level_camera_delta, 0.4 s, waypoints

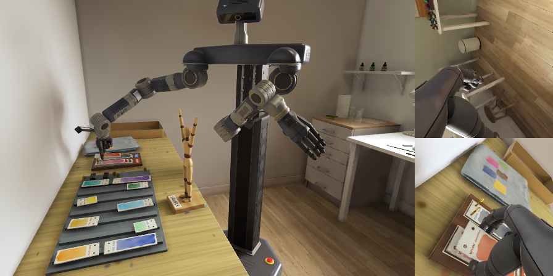R -556 459 1267, -1 100 3, -32 -3 95, 51, tips 15 14 125, 24 80 125, 6 80 125, -10 41 62, -21 39 56. L 337 257 823, 63 65 42, -31 -29 91, 96, tips 15 12 123, 21 -106 124, 4 -106 125, -13 -107 122, -28 -104 102. Base. Camera 533, 0 27 96, 100 -1 0

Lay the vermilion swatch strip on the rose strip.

R498504506501499500486t500504500i500498500m500498500r500500500l500500500 L500500499500500500500 B500500500
